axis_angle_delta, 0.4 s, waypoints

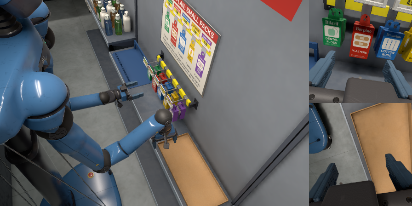R 497 -158 966, 11 2 -99, 99 -10 10, 94. L 513 271 928, 100 2 0, 2 -100 1, 94. Base. Camera 177 -697 1988, 28 59 -76, 93 -38 4

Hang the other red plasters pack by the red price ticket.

done
